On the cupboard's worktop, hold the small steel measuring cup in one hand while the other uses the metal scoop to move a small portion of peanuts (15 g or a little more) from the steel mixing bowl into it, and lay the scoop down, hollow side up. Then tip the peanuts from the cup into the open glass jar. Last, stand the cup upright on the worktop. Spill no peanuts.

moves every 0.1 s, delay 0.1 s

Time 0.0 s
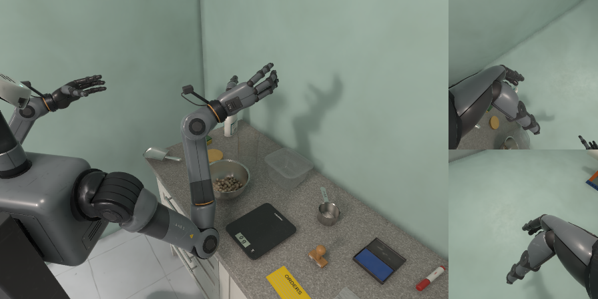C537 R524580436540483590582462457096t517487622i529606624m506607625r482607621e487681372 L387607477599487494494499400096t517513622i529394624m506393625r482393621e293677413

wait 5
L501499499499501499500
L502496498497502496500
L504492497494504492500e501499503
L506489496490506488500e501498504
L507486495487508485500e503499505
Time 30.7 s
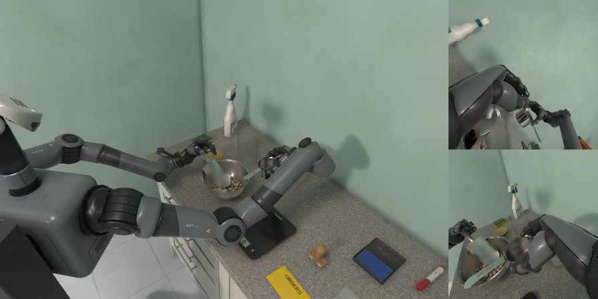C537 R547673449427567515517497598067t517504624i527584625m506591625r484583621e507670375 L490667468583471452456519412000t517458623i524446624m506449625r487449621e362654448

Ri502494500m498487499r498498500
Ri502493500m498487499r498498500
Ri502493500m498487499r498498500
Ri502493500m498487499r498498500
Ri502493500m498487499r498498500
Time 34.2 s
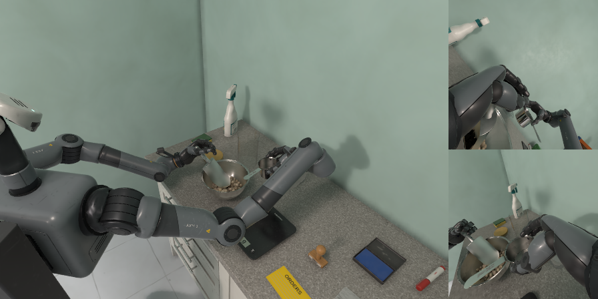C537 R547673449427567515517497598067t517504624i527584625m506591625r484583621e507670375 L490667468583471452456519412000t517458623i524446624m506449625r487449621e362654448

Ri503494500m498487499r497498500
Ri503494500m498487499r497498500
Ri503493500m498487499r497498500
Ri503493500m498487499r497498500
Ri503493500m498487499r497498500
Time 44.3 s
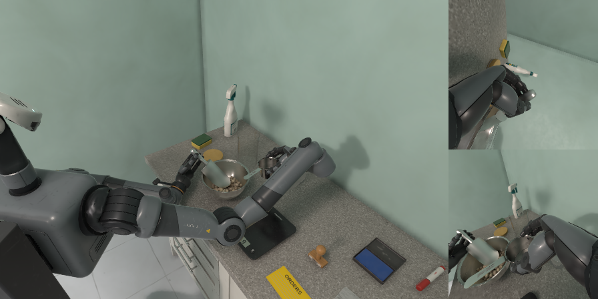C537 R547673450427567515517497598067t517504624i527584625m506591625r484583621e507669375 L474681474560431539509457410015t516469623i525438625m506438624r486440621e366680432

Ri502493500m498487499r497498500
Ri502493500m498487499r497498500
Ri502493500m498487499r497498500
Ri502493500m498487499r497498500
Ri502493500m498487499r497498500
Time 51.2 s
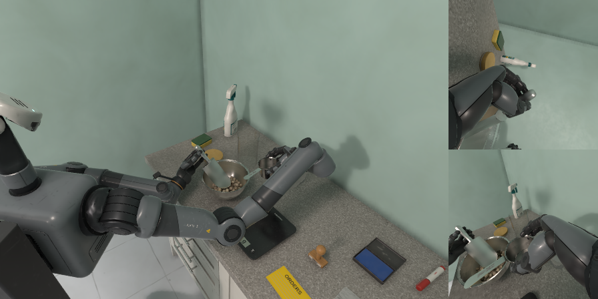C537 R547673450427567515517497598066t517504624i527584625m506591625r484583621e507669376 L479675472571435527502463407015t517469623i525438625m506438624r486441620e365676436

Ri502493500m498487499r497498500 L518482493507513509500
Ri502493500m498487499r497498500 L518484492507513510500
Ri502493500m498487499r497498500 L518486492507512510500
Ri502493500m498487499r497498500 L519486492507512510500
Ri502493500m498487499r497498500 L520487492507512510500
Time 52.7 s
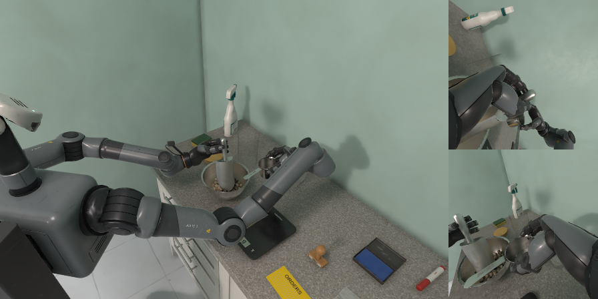C537 R547673450427567515517497598067t517504624i527584625m506591625r484583621e507670376 L502660463590466474466481408015t517469623i525437625m506439624r486441620e367650447

Ri502493500m498487499r497498500 L500507501499500498500
Ri502493500m498487499r497498500 L502516503499501497500
Ri502493500m498487499r497498500 L500518506499502497500
Ri502493500m498487499r497498500 L497515511499501497500
Ri502493500m498487499r497498500 L493511515
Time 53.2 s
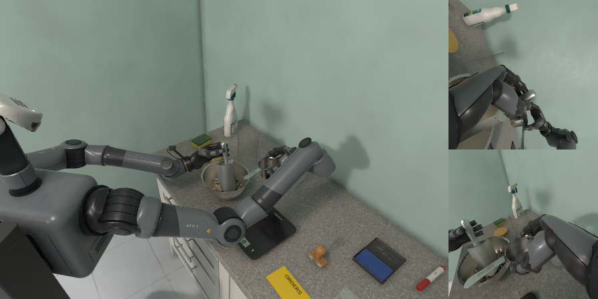C537 R547673449427567515517497598067t517504624i527584625m506591625r484584621e507670376 L502666465589462473464481409015t517469623i525438625m506439624r486441620e367657445

Ri502493500m498487499r497498500 L491508517500499500500e495502502
Ri502493500m498486499r497498500 L490506517501498500500e495499503
Ri502493500m498486499r497498500 L490505518
Ri502493500m498487499r497498500 L490505518501499501500
Ri502493499m498487498r497498500 L490505517502498501500
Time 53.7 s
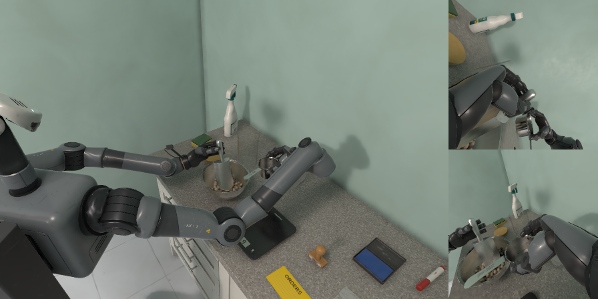C537 R547673449427567515517497598066t517504624i527584625m506591625r484584621e507670376 L497670474589462474465482408015t517469623i525437625m506439624r486442620e365660445

Ri502493499m498487498r497498500 L493502512504499502500
Ri502493499m498487498r497498500 L497498505506500503500
Ri502493500m498487499r497498500 L501495498510500505500
Ri502493500m498487499r497498500 L504492491513500507500
Ri502493500m498487499r497498500 L506489487515500508500
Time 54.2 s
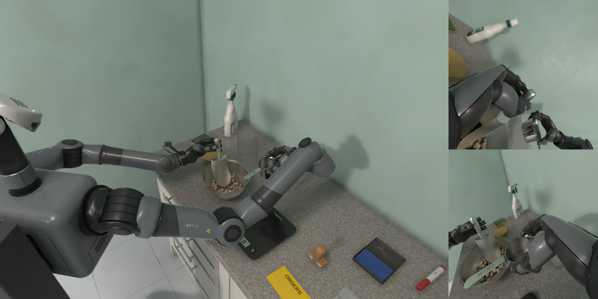C537 R547673450427567515517497598067t517504624i527584625m506591625r484583621e507670376 L496670477591471471467490406015t518470623i525437625m506439624r486442620e363659447

Ri502493500m498487499r497498500 L507488486516501508500
Ri502493500m498487499r497498500 L507490485516502508500
Ri502493500m498487499r497498500 L508492484516502507500e507474502
Ri502493500m498487499r497498500 L509494483516502507500
Ri502493500m498487499r497498500 L509495482515502508500
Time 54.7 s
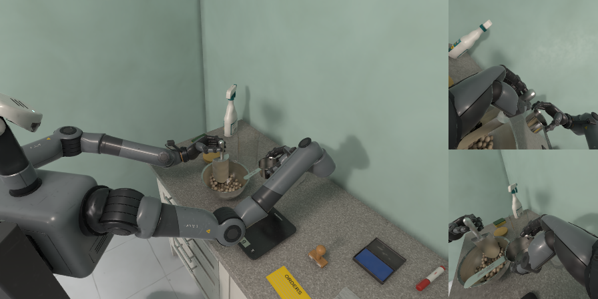C537 R547673450427567515517497598067t517504624i527584625m506591625r484584621e507670376 L500665469593494464465513407015t517470623i525437625m506439624r486442620e365646449

Ri502493500m498486499r497498500 L508496481515502508500
Ri502493500m498486499r497498500 L508497481516502507500
Ri502493500m498487499r497498500 L508499481516502507500
Ri502493499m498487498r497498500 L508502481516502507500
Ri502493499m498487498r497498500 L508504480516503507500
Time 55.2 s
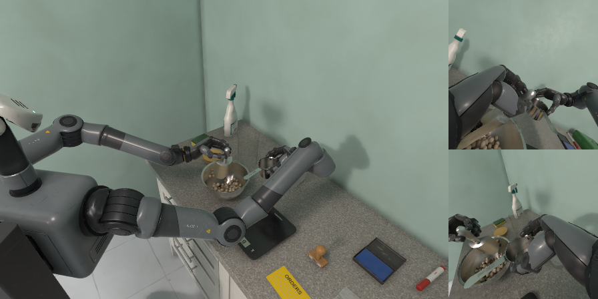C537 R547673450427567515517497598066t517504624i527584625m506591625r484584621e507670376 L505665459591519463458533415015t517470623i525438625m506439624r486442620e370634447

Ri502493499m498487498r497498500 L507504481516503507500
Ri502493500m498487499r497498500 L506505482516503507500t501468487r500503499
Ri502493500m498487499r497498500 L504506482515504506500
Ri502493500m498487499r497498500 L502506480516505505500
Ri502493500m498487499r497498500 L499505477516507505500
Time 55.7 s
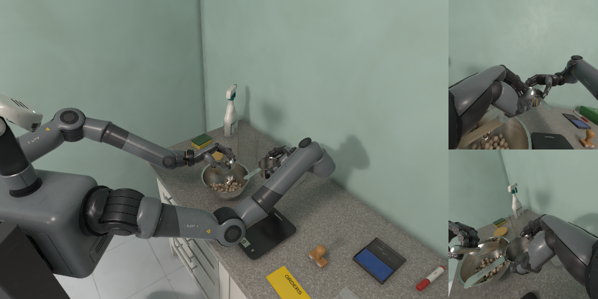C537 R547673449427567515517497598067t517504624i527584625m506591625r484584621e507670376 L509669448585540466448550431015t517470623i525438625m506439624r486442620e377625442

Ri502493500m498487499r497498500 L496504475515509505500e505484494
Ri502493500m498487499r497498500 L494503473514510504500e502484495
Ri502493500m498487499r497498500 L493504473514510503500
Ri502493500m498486499r497498500 L491505475515510502500
Ri502493500m498486499r497498500 L489506478515511502500
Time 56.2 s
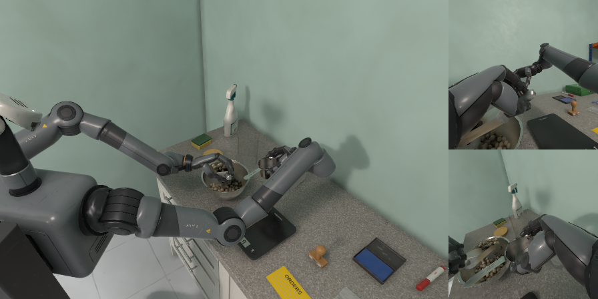C537 R547673449427567515517497598067t517504624i527584625m506591625r484584621e507670376 L507672434575557466434562457015t516470623i525438624m506439624r486441620e379617439

Ri502493500m498487499r497498500 L488506480514511502500
Ri502493499m498487498r497498500 L488507482514510501500
Ri502493499m498487498r497498500 L488507484515510499500
Ri502493500m498487499r497498500 L488507489515509498500e498495500
Ri502493500m498487499r497498500 L488508494516508496500e499497500
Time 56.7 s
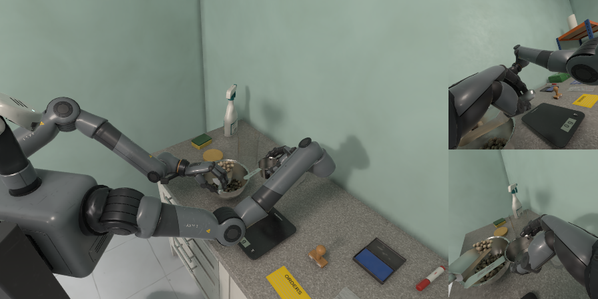C537 R547673449427567515517497598067t517504624i527584625m506591625r484583621e507670376 L500676424568567470427568489015t516470623i525438624m506439624r486441620e377614439

Ri502493500m498487499r497498500 L489508496516508495500e498499501
Ri502493500m498487499r497498500 L489508497515508495500e499499501
Ri502493500m498487499r497498500 L488508497515508495500e499497500
Ri502493500m498487499r497498500 L488508497515507495500
Ri502493500m498486499r497498500 L490508497514507495500
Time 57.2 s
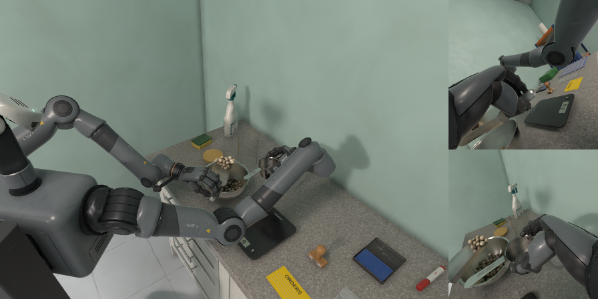C537 R547673450427567515517497598066t517504624i527584625m506591625r484584621e507669376 L494681423569569480434572521015t516470623i525438624m506439624r486441620e376612439

Rt501521499i502493499m498486498r497498500 L491507497513506496500
Ri502493499m498486498r497498500 L493505498510505497500
Ri502493499m498487498r497498500 L495503499507503497500e497502503
Ri502493500m498487499r497498500 L497502499504502499500e497504504
Ri502493500m498487499r497498500
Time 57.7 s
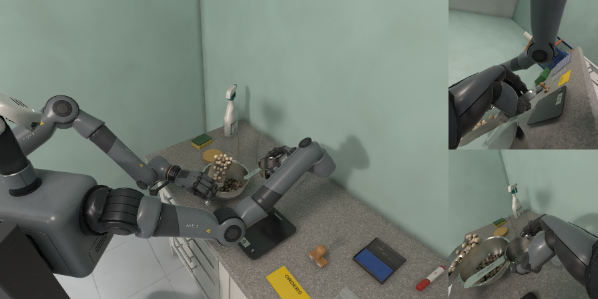C537 R547673449427567515517497598067t517504624i527584625m506591625r484583621e507670376 L491684422572568487441570540015t516470623i525438624m506439624r486441620e375612440

Ri502493500m498487499r497498500 L499499500
Ri502493500m498487499r497498500
Ri502493500m498487499r497498500
Ri502493500m498487499r497498500
Ri502493500m498487499r497498500
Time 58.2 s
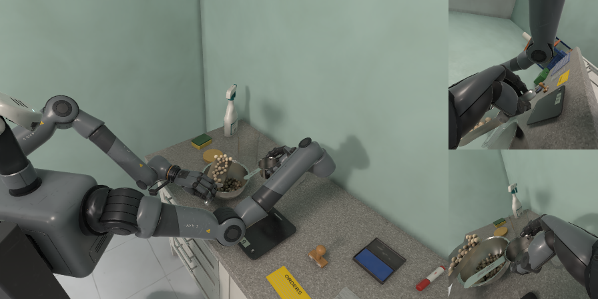C537 R547673449427567515517497598067t517504624i527584625m506591625r484583621e507669376 L491684422572569487441570541015t516470623i525438624m506439624r486441620e375612441

Ri502493500m498487499r497498500 L499499500500500499500
Ri502493500m498487499r497498500 L498498501498501499500
Ri502493500m498487499r497498500 L496497502496503500500
Ri502493500m498486499r497498500 L494496504493505500500
Ri502493499m498486498r497498500 L492496505490507500500
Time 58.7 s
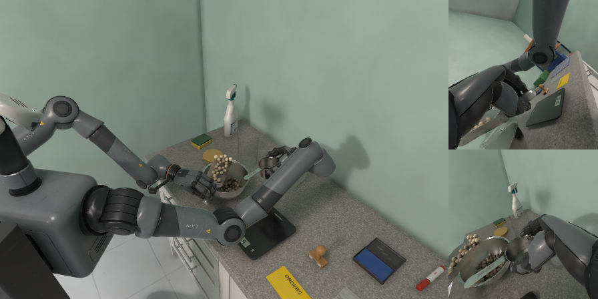C537 R547673449427567515517497598066t517504624i527584625m506591625r484584621e507669376 L490684422571568481442572539015t516470623i525438624m506439624r486441620e374613442

Ri502493499m498487498r497498500 L491495506488508500500
Ri502493499m498487498r497498500 L490495506487508501500
Ri502493500m498487499r497498500 L491495507487508500500e495517507
Ri502493500m498487499r497498500 L491495509487509500500e495520507
Ri502493500m498487499r497498500 L491494511488509500500e498519505
